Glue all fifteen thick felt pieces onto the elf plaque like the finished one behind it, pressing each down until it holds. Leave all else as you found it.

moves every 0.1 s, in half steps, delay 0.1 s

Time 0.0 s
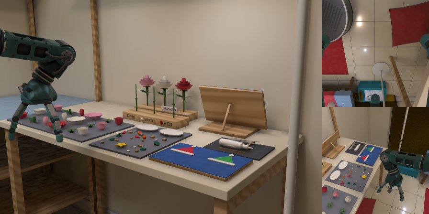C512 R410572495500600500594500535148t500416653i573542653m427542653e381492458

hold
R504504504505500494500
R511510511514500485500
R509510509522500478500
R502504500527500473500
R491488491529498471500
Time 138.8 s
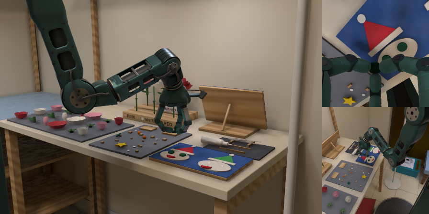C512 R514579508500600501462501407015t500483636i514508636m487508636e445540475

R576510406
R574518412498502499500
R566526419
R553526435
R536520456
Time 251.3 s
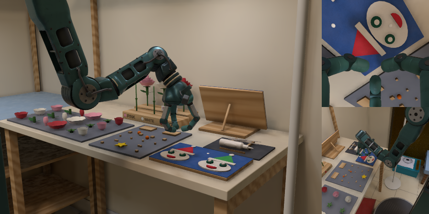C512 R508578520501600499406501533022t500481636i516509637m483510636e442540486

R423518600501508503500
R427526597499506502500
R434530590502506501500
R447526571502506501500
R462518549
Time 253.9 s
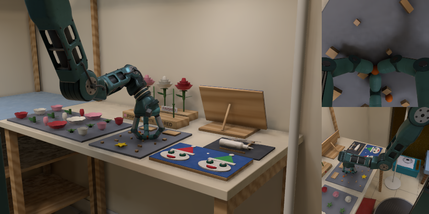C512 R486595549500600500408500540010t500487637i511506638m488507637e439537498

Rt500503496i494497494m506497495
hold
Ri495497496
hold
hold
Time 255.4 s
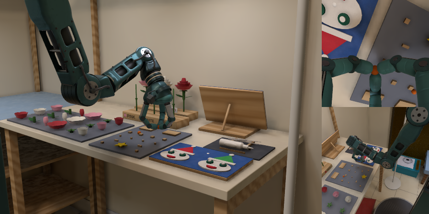C512 R500580518500600500438500579009t500487635i511506636m488507636e443539488

R544514406500542500500
R539520412498538499500i498498499
R530522432498530499500i498498499
R519518454498522499500i498498499
R509508478498512499500i498498498
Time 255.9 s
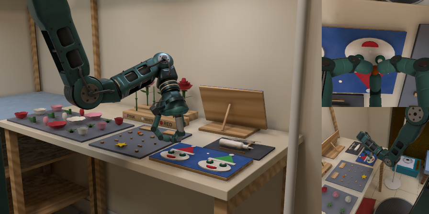C512 R507584501500600501461499592010t500487635i511506636m488507636e446539483

R503502493i498498498
Ri498498498
Ri498498499m502498499
R500504500i497497498m503497498
R500518500t500503498i495496496m505496496
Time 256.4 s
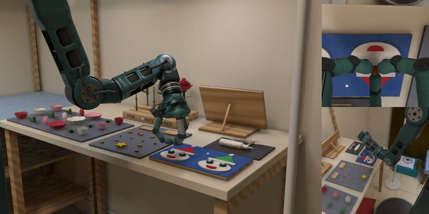C512 R508585500500600500463500593009t500487635i511506636m488507636e446539483

R498532499t500504498i494496496m506496496
R496534500i494496496m506496496
R497528501i494496496m506496496
R500520500i494496496m506496496
R500514500i494496496m506495496
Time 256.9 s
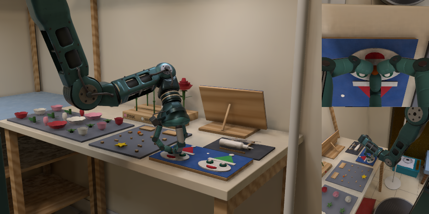C512 R507592500500600500463500593009t500487635i510506636m488507636e445540482

R500508500i494496496m506495496
R500504500t500503498i496497497m504497497
Rt500501499i498499499m502499499
Rt500499500i501500500m499500500
Rt500498500i501501500m499501500
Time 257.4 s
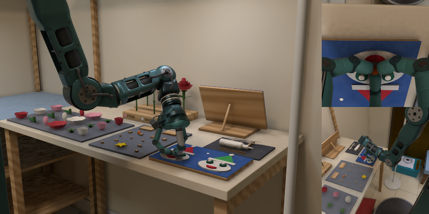C512 R507593500500600500463500593010t500487636i511506636m488507636e445540482

Rt500498500i502501500m498501500
Rt500498500
Rt500499500
Ri502501500
R500498500i502501500
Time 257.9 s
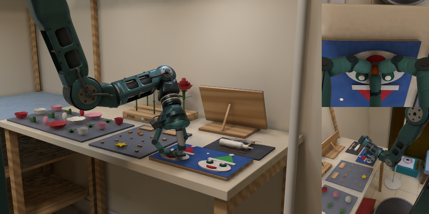C512 R507593500500600500463500593014t500484636i513507636m486508636e445540482

R500488500t500499501
R497478497
R490480487
R483490478
R488500482m499500500
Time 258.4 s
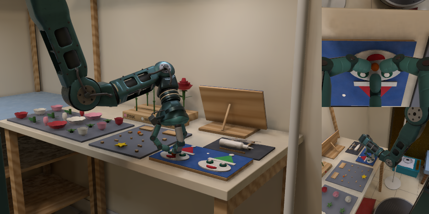C512 R505590497500600500463500593016t500484636i514508636m486508636e443540481

R494508493
R500510500
R501510503
R502508501
R500506500
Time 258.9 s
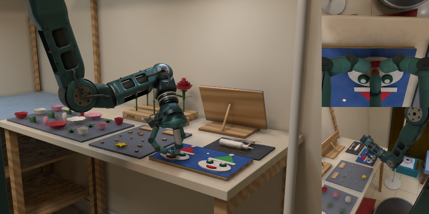C512 R505591497500600500463500593015t500483637i514508636m487508635e442541480

R498506499
Rm498501503
hold
hold
R498498499499500502500m497502504
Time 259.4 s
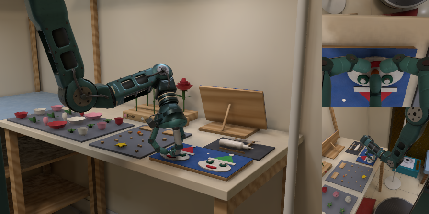C512 R505592497501600500463500593015t500483637i514508636m487508634e442541480

R499494497
R501490498m497502504
R500486500
R499470502m500500499
R496454509500498500500m501499498
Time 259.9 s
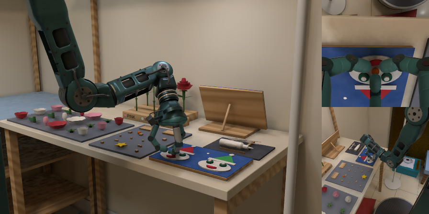C512 R505588496500600500463500593018t500483637i514508636m484509639e442541480

R486448538500484500500
R473452569500468500500t500497500i503501500m499501499
R463468595500458500500
R457486608500454500500t500498500
R456498612499452502500
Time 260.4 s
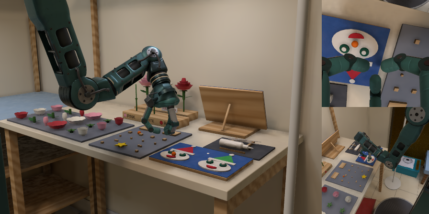C512 R497578517500600499436501577021t500481637i516509636m484510637e441540486

R456502610501450503500
R456502610502450501500
R455504609502452501500
R456508610502452501500
R457516608502452501500
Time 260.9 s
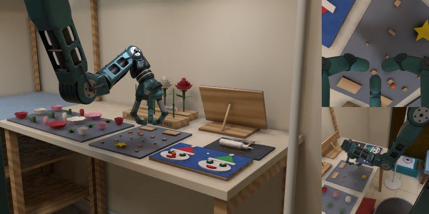C512 R485580546500600499409500542022t500481637i517510636m483510637e439538496

R459526602502454501500
R463530593502458501500
R473526571502466501500
R480520548502476501500
R490512524502488501500
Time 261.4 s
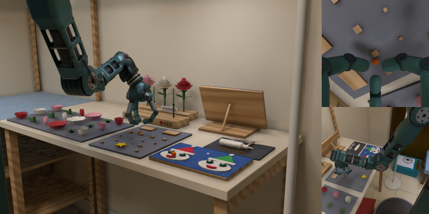C512 R478585564500600499401500514022t500481637i517510636m483510637e438534505

hold
hold
hold
hold
hold
R502500501
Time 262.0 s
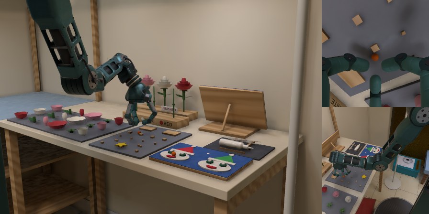C512 R478586565500600500401500513022t500481637i517510636m483510637e438534506

hold
hold
hold
R501518498
R501536498
R501542498
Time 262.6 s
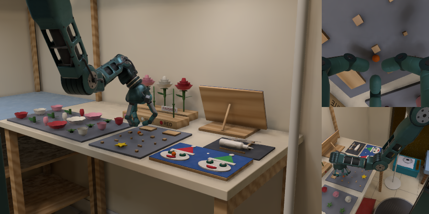C512 R478590565499600499401500513022t500481637i517510636m483510637e438534506

R500534500501500498500
R500524500
R498516499
R500508500
hold
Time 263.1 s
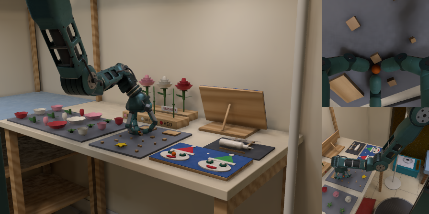C512 R478595565500600500401500513022t500481637i517510636m483510637e438534505

hold
R500500500t500504500i498499500m503498500
Rt500506500i496498500m505497500
hold
Rt500504500i496497500m505497500
Rt500504500i496497500m505497500
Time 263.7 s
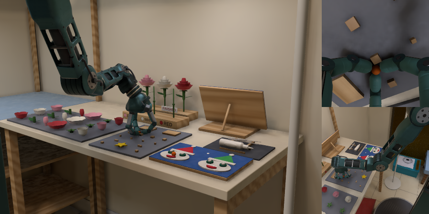C512 R478596565500600500401500513012t500486637i514508637m488507637e438534505

Rt500502500i499500500m501500500
Rt500501498i498499497m503498497
Rt500503497i495497496m505497495
Rt500503496i494496495m507496494
Rm506497496
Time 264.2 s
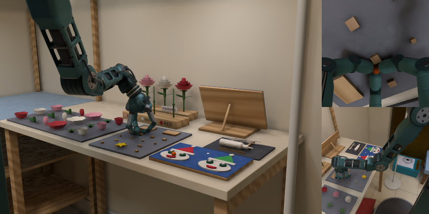C512 R478596565500600500401500513009t500488636i512507636m489506636e438534505

Rt500503498
Ri495497497
hold
R500496500m505497497
R500474500i496497497m504498497
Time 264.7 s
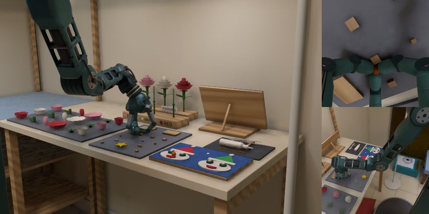C512 R478596565500600500401500513009t500488636i512507636m490506636e438534505

R504448495500502500500t500502499i496498498
R516426476500508500500m503498498
R532418450500518500500t500501499i497498498
R550440421499528502500
R564470403499534502500
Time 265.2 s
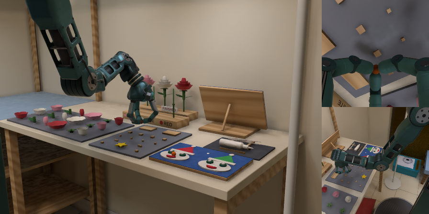C512 R484579556500600500403500524009t500487636i512507636m489506636e439536501

R571492393498536499500
R571498391498538499500
R570502390498538499500
R571500393500538500500m503498498
R571500393498538499500
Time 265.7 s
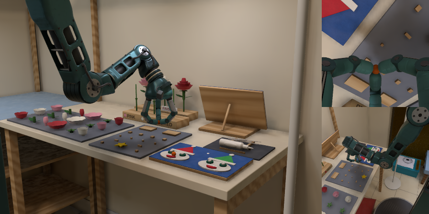C512 R500578531500600500414500552009t500487636i512507636m489506636e444538491

R571500393498538499500i497498498
R571502391498536499500
R571504393498536499500
R571508393498536499500
R570514395499538497500m502498498
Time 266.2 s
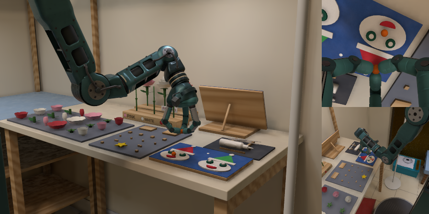C512 R520579500499600500438500579009t500487636i512507636m489506636e453537485

R567520398499536497500
R562524404498534499500i497498498
R549522423498526499500i497498498
R535516447498518499500t500501500i497498498
R517508475499510497500i497498498
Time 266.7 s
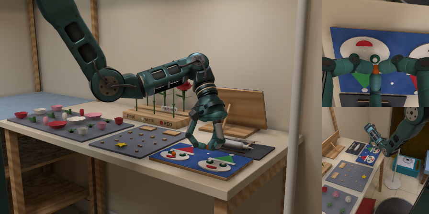C512 R534584479500600500460500592009t500487636i512507636m489506636e464533479

R506502492i497498498
Ri497498498
R499498502500500500500i497497498
Ri497497498
Ri497497498
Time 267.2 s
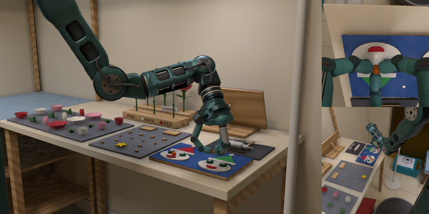C512 R535584477500600500463500593009t500487636i512507636m489506636e464533479

Ri497497498
R500500500i497497498
R500510500t500503498i495496496m505497497
R502526501t500504497i494495495m506496496
R502536501i494495495
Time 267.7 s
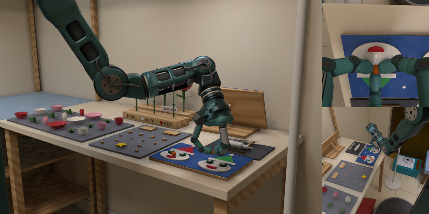C512 R535588477500600500463500593009t500488636i512507636m489506636e464533479

R499534502i494495495
R499526502i494495495
R500516500i494495495
R500508500i494495495
R500506500i494495495
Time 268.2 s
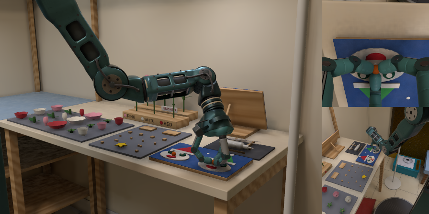C512 R535593477500600500463500593009t500488635i512507636m489506636e464533479

Rt500502499i497498498m503498498
Rt500500501i499500500m501500500
Rt500499500i501500500m499500500
Rt500498500i502501500m498501500
Rt500497499m498501499
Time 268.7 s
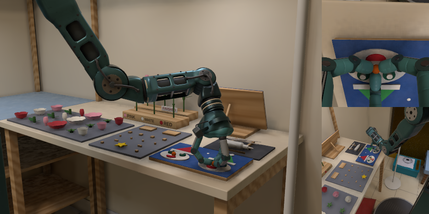C512 R535593477500600500463500593011t500487636i513508636m488507636e464533479

Ri502501500
Rm498501500
Rt500499500
R498494499t500499501
R499482497
R493478491
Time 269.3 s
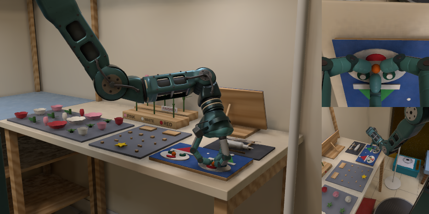C512 R535592477500600500463500593016t500484636i515509636m486508636e464533479

R484484480
R481496479
R488504488
R497508497
R500512500
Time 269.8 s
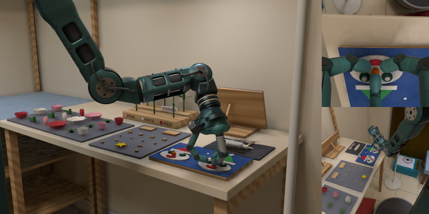C512 R532590474500600500463500593016t500483636i515509636m486508636e461534477

R501510503
R501506503
R499506502
Rm498501502
hold
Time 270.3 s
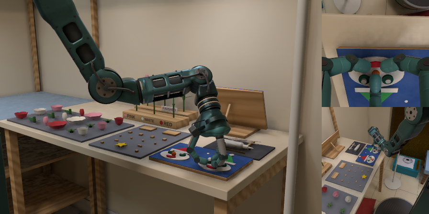C512 R533592474501600500463500593016t500483636i515509636m487507635e461534478

Rm497502503
Rm497502504
Rm496502504
hold
R498502499m496503504
R498496499m495503505
R498492499
R500490500
R499480502
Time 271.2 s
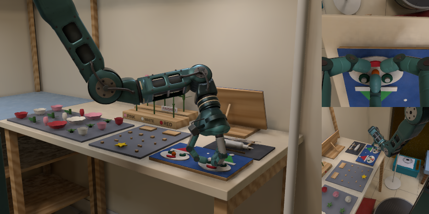C512 R532590474500600500463500593019t500483636i515509636m483510640e461535477

R499460502m501499498
R481448514500492500500m503498497
R455446535500480500500
R429460557499468502500t500494500i505503500m497502498
R414478570499462502500t500489500i509505500m491505499
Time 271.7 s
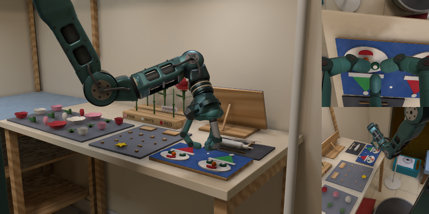C512 R522578482500600499449501586022t500480637i517510636m483510636e454537479

R406494574499458502500t500489500i509505500
R406500574502458501500
R406502574502458501500m497502500
R406502574501458503500
R406502574501458503500
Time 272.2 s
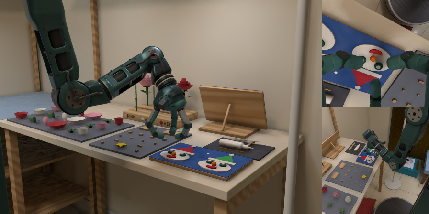C512 R498578501500600499421501561040t500471636i524514636m475514636e435542477

R407504576502460501500
R408508574502460501500
R408512574501458503500
R411518573501458503500
R415524569502462501500
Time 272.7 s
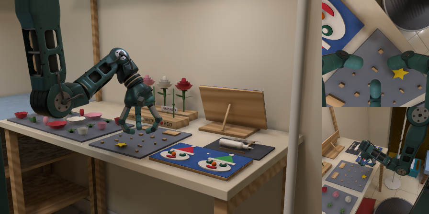C512 R477580518500600499405501532040t500471637i524514636m475514636e426543472

R428524559502468501500
R447520545501476503500
R469514528501484503500
R486506514
R497502503
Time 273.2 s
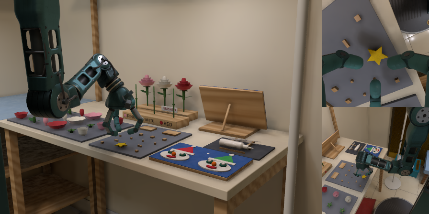C512 R464584528500600499401500513040t500471637i524514636m475514636e425543471

hold
hold
R503520499
R504538500500498500500
R503542497
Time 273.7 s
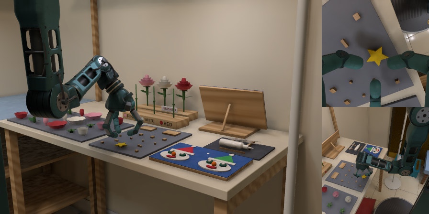C512 R465589528500600500401500512040t500471637i524514636m475514636e425543470

R501534498
R500524500
R499514502
R500508500
R500504500
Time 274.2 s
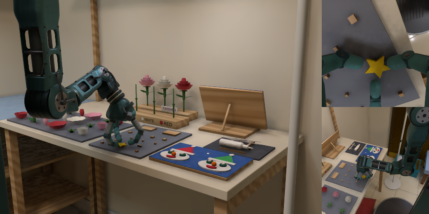C512 R465594528500600500401500512040t500471637i524514636m475514636e424543469

hold
hold
Rt500507500i496498500m504498500
hold
Ri496498500m504498500
Rt500503500i496498500m504498500
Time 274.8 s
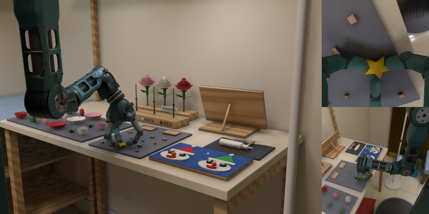C512 R465594528500600500401500512031t500478637i521512636m479512636e424543469

Rt500502500i496498500m504498500
Rt500502500i496498500m504498500
Rt500499499i499499499m501500499
Rt500501498i495497497m503498498
Rt500502497i494496495m505497496
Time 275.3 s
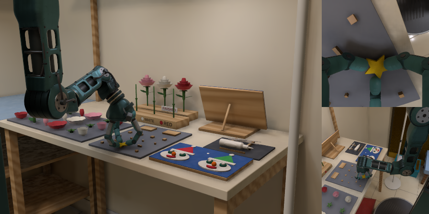C512 R465594528500600500401500512027t500479636i520511637m481511636e424543469

Rt500502498i494497496m505497497
Rt500502499
Rm503498498
Rt500501500
hold
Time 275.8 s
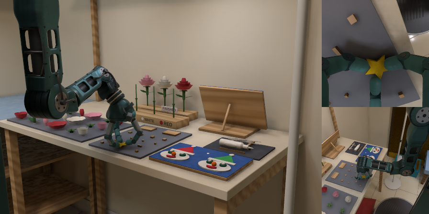C512 R465594528500600500401500512026t500479635i520512637m482510635e424543469

hold
R500476500
R505450498m503499499
R529430493m503499499
R557428483500502500500m503499499
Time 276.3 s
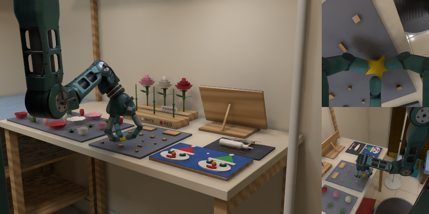C512 R469583527500600500401500512026t500479635i520512637m482510636e425543470

R587446473m503499499
R606474469m503499499
R617492464t500500501m503499499
R619498463498502499500m503499499
R618502462m503500498
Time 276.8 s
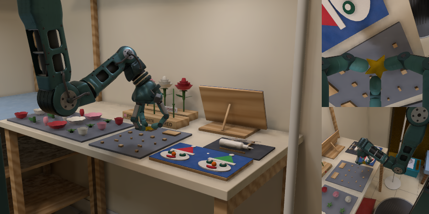C512 R496578518499600500401499514027t500479636i520512637m482510636e432542478

R617504464t500501499m503500498
R617510464501502498500m503500498
R619518465m503500499
R612528466m503500499
R601532471m503500499
